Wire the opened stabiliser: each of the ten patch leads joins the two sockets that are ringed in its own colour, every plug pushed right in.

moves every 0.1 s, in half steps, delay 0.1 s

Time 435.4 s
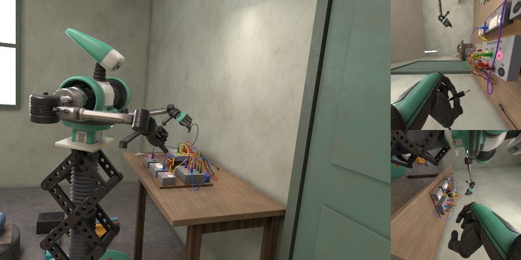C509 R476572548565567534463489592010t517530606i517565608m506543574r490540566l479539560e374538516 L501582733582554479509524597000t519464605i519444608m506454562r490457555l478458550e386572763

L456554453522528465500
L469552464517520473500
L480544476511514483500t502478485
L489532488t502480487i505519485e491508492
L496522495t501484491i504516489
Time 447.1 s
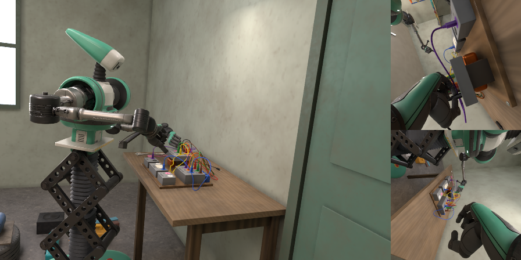C509 R476572548565567534463489592010t517530606i517565608m506543574r490540566l479539560e374538516 L492608722588537470531504595000t515464605i518443608m507456568r490458559l478460554e377587750

Lt501507501i499494501m500500502r500500502
Lt500502499i500498500m500500502r500500502l500500502
Lr500500502
L496496502t500499499i500501500r500500502
L487494506t500501499i500499500r500500502
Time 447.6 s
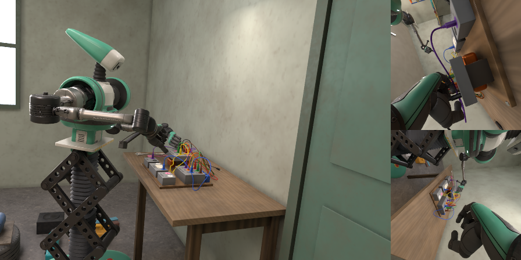C509 R476572548565567534463489592010t517530606i517565608m506543574r490540566l479539560e374538516 L492608722588537470531504595011t518472607i518434608m506457574r490459564l478461559e377587750

L475482510501504503500t499507501i499494500
L463468517501510510500t498511502i498488500r500501501
L461460525503514521500t497514506i498485506
L466464528510518532500t497515512i498483515
L470468528518512542500t499513514i499491514
